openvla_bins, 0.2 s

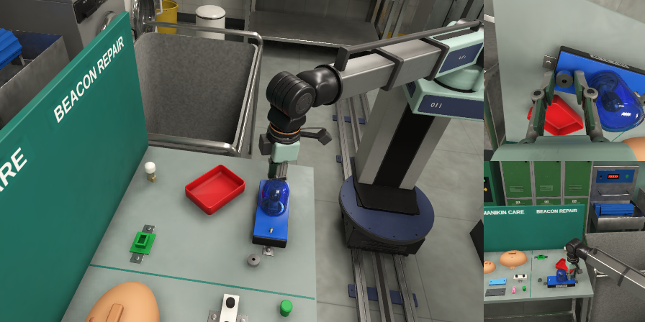R 79 41 844, -6 73 68, 20 67 -71, 30. Camera 651, 6 -73 -68

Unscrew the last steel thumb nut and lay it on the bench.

128 128 128 123 196 191 79
